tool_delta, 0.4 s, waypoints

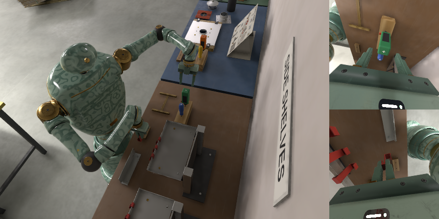R -213 1075 638, 1 100 0, -94 1 33, 9. L 59 1006 953, -11 95 -29, 94 1 -33, 64. Base. Camera 1273, -6 80 60, 100 7 0

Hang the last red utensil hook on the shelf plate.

R461425463501500500491 L500500500500500500500 B500500500
